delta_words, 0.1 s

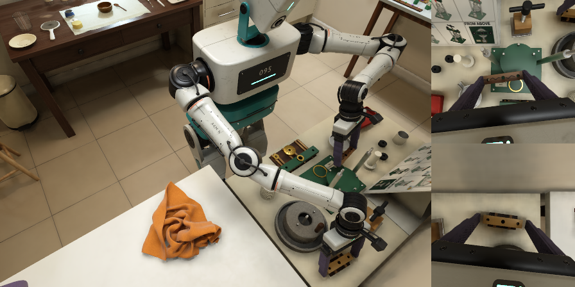R 393 892 224, 13 95 -28, -90 0 -44, 118. L 475 794 566, 21 95 -22, -73 0 -69, 99. Base. Camera 923, 1 79 61, 100 -1 0

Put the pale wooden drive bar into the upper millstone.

R down 1 tipaway 0 L close 10 B500500500
